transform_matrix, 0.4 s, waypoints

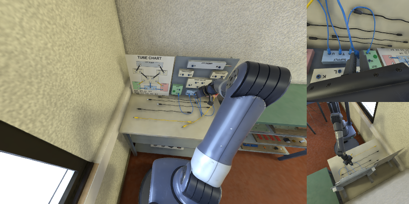R 604 -102 923, 44 25 -86, -49 87 1, 11. Camera 19 161 1486, 66 7 -75, 11 -99 0
matrix: -0.755 -0.486 0.440 0.604 -0.417 0.874 0.250 -0.102 -0.506 0.005 -0.863 0.923; gripper: 0.011

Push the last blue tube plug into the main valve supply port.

matrix: -0.863 -0.017 0.505 0.665 -0.017 1.000 0.005 -0.177 -0.505 -0.005 -0.863 0.931; gripper: 0.000
